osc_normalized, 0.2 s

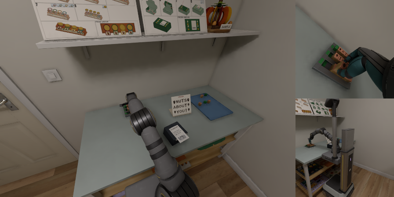R 672 33 74, 0 0 -100, 99 -15 0, 10, tips 13 23 104, 13 55 105, 5 37 59. Base. Camera 21 128 676, 74 -28 -62, -36 -93 0

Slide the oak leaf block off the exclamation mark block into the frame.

[0.005, 0.026, 0.005, 0.001, 0.006, 0.042, 1.00, 0.000, 0.000, 0.000, 0.000, 0.000, 0.000, 0.000, 0.000, -0.009, 0.000, 0.000, 0.000]
